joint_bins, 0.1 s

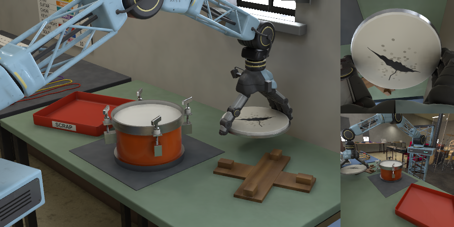R joints 17 62 -2 56 2 61 9, 915 -269 880, 2 -1 -100, 89 -46 3, 152, tips 0 -116 159, 30 108 166, 0 113 163, -30 109 166. Torso joints 496. Camera -557 -877 1555, 79 49 -37, 52 -86 -3

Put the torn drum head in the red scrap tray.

128 124 128 128 128 132 128 255 128 128 128 128 128 128 128 128 128 128 128 128 128
